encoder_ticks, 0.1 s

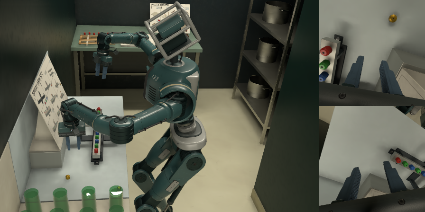R joints 102 75 -85 121 101 -94 4, 382 -301 216, 12 11 -99, -68 73 0, 44. L joints 94 45 -97 95 93 -85 -35, 488 213 106, -1 -1 -100, 100 9 -1, 31. Torso joints 372. Base. Camera 311 1460 1043, -13 -86 -50, -99 12 6
3213,2905,1083,3423,3199,980,2095,44,3114,2555,941,3133,3104,1079,1654,31,372,0,0,2048

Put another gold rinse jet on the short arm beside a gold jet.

3211,2905,1081,3424,3197,982,2094,44,3080,2603,933,3088,3080,1104,1762,31,373,0,0,2048
